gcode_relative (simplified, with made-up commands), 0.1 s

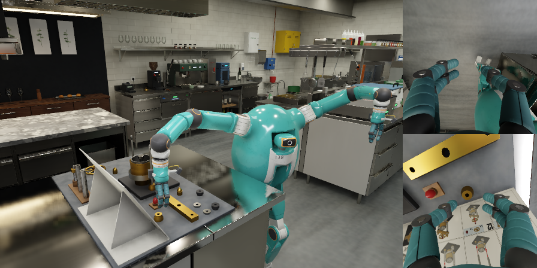R 312 -761 104, 0 -4 -100, 100 -4 0, 47, tips 0 -32 145, 12 32 146, -12 31 146. L 364 385 218, -1 0 -100, 27 -96 0, 40, tips 0 29 145, 12 -28 146, -12 -28 146. Base. Camera 1211 -990 658, -87 39 -30, 41 91 0

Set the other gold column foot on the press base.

T1 G91 G1 X-1.8 Y-2.7 Z-10.1 A0.6 B-0.1 C0.9 S47.3
T2 G91 G1 X0.0 Y0.0 Z0.0 A0.0 B0.0 C0.0 S40.2
